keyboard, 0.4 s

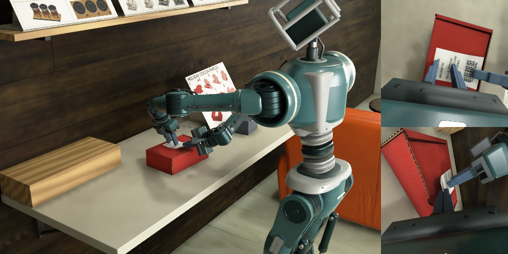R -27 737 1798, -69 41 60, -31 -91 27, 0. L -88 740 1849, 27 91 32, 76 0 -65, 30. Base. Camera 830, 0 34 94, 100 1 0

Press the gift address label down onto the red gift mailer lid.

R> d1 r3 s1 z16 L> x1
